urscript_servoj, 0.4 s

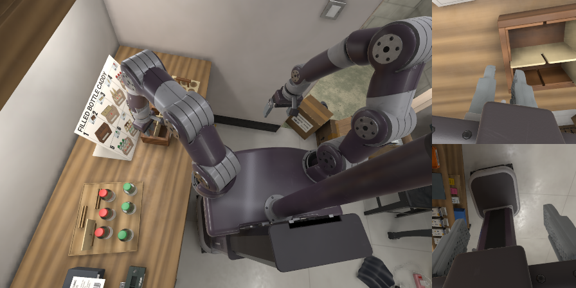R joints -13 7 19 128 0 26 13, 326 -126 334, 0 0 -100, 0 -100 0, 94. L joints 37 44 33 85 1 18 20, 377 425 149, 1 0 -100, 84 -54 1, 23. Torso joints 878. Base. Camera -103 275 1019, 40 -16 -90, -13 -98 12
servoj([-0.2287, 0.1290, 0.3348, 2.2255, -0.0001, 0.4540, 0.2289]) # right
rq_move(0) # right
servoj([0.6426, 0.7684, 0.5675, 1.4811, 0.0137, 0.3184, 0.3412]) # left
rq_move(193) # left
set_torso([0.878])
set_base([0.000, 0.000, 0.0000])

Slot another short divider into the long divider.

servoj([-0.2289, 0.1294, 0.3348, 2.2250, -0.0017, 0.4535, 0.2304]) # right
servoj([0.9093, 0.7032, 0.6187, 1.5735, -0.0040, 0.2423, -0.1344]) # left
rq_move(181) # left
set_base([0.000, 0.000, 0.0002])
